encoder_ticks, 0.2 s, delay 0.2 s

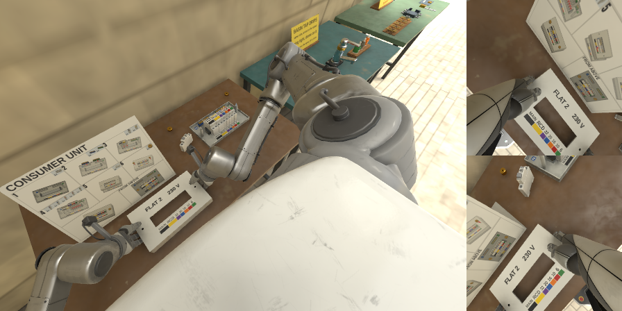R joints 54 55 -115 128 0 -46 -148, 406 -78 104, 15 87 -48, 27 -50 -82, 44, tips 30 104 101, 29 159 99, 4 170 105, -19 160 101. L joints 6 36 -35 120 -143 72 -48, 406 54 103, 15 -86 -48, -27 -50 82, 44, tips 30 -104 102, 29 -159 99, 5 -170 105, -19 -160 100. Torso joints 934. Base. Head -43 58. Camera 102 -47 758, 38 -36 -85, -69 -73 0
2664,2675,740,3508,2045,1528,364,44,30,104,101,29,159,99,4,170,105,-19,160,101,2119,2458,1651,3409,422,2865,1507,44,30,-104,102,29,-159,99,5,-170,105,-19,-160,100,934,0,0,2048,1555,2711

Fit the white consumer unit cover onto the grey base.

2672,2686,746,3528,2042,1540,368,27,31,104,101,28,150,110,5,161,116,-19,153,108,2124,2462,1659,3427,444,2869,1511,28,31,-104,101,29,-150,109,5,-162,114,-19,-153,109,935,0,0,2048,1555,2711
